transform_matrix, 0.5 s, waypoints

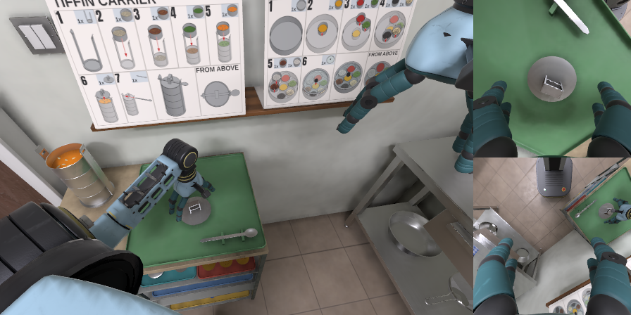R 411 -27 1306, 0 0 -100, 0 100 0, 112, tips 19 -66 131, 19 66 131, -19 66 131, -19 -66 131. L 378 370 861, 0 0 -100, -99 17 0, 112, tips 19 73 127, 19 -73 127, -19 -73 127, -19 73 127. Base. Head 31 47. Camera 121 43 1487, 58 36 -73, 52 -85 0
right matrix: -1.000 0.000 -0.002 0.411 0.000 1.000 -0.002 -0.027 0.002 -0.002 -1.000 1.306; gripper: 0.112; thumb: 0.019 -0.066 0.131; index: 0.019 0.066 0.131; middle: -0.019 0.066 0.131; ring: -0.019 -0.066 0.131
left matrix: -0.170 -0.985 -0.003 0.378 -0.985 0.170 0.003 0.370 -0.003 0.004 -1.000 0.861; gripper: 0.112; thumb: 0.019 0.073 0.127; index: 0.019 -0.073 0.127; middle: -0.019 -0.073 0.127; ring: -0.019 0.073 0.127
base: 0.000 0.000 0.000
head: 0.548 0.818

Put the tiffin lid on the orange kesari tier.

right matrix: -1.000 0.000 -0.001 0.410 0.000 1.000 -0.001 -0.027 0.001 -0.001 -1.000 1.306
left matrix: -0.170 -0.985 0.007 0.379 -0.985 0.170 0.000 0.370 -0.001 -0.007 -1.000 0.798; index: 0.019 -0.073 0.126
